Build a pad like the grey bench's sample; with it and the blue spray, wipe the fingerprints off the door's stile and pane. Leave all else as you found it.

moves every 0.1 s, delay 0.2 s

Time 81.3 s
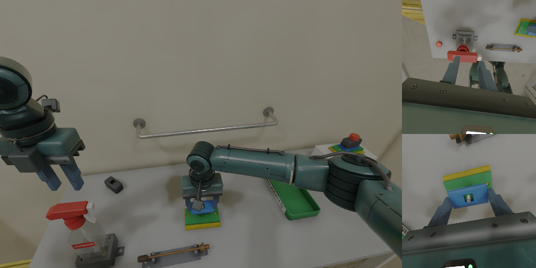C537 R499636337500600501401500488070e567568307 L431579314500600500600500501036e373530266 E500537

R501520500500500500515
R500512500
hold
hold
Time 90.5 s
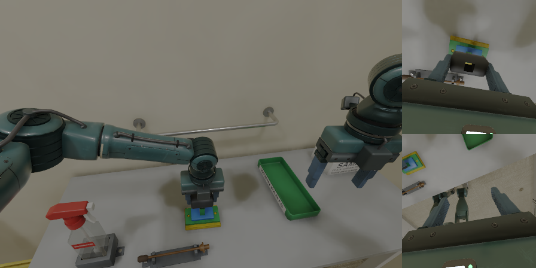C537 R567579315500600500600500501085e625546272 L501627338500599515600499509067e432548311 E500537

hold
hold
L500500499501500500500
L500501499
L500503500e501498500
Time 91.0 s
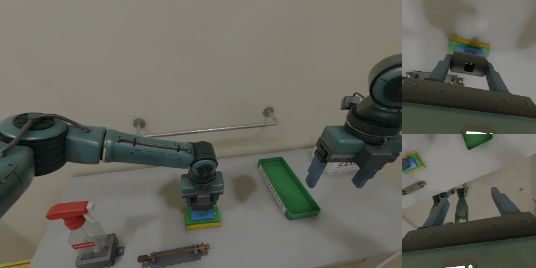C537 R567579315500600500600500501085e625546272 L501629338500599515600499509067e432549310 E500537

L500507500e502501500
L500510500e502503500
L500514500
L500515500
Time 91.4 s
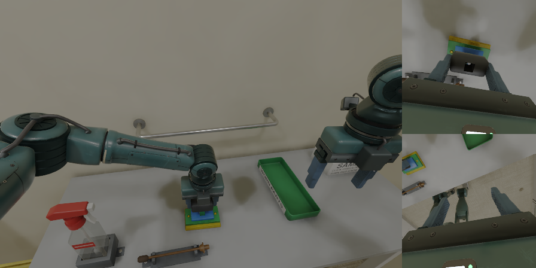C537 R567579315500600500600500501085e625546272 L501631338500599516600499509067e433550311 E500537

L500516500500501500515
L500510500
hold
hold
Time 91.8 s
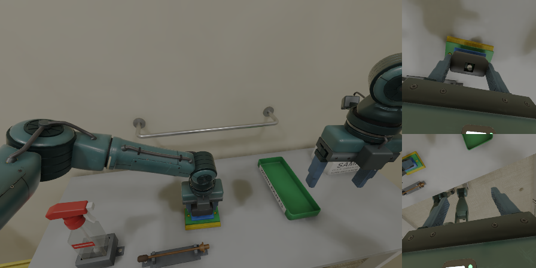C537 R567579315500600500600500501085e625546272 L501637338500599515600499509068e434553310 E500537

hold
hold
R489512507504490505492 L498480498
R479525515509479510500 L494463497500499500469
R475529517511475511500 L479467505500495500500
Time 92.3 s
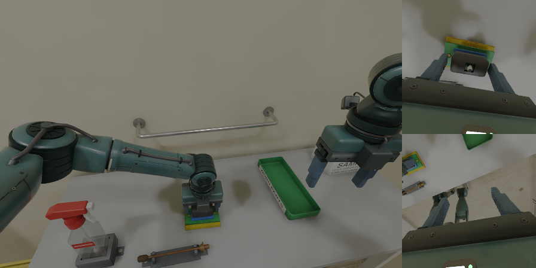C537 R567579315500600500600500501085e625546272 L501638338500599515600499508082e434553310 E500537

R474528516511474512500 L462479513499492500500e469485495
R474528516511474512500 L450486517498490499500e461486491
R475528516512475512500e499510497 L445487517498489499500e458489487
R474527515511475512500e498513499 L443484512498489499500e457490484
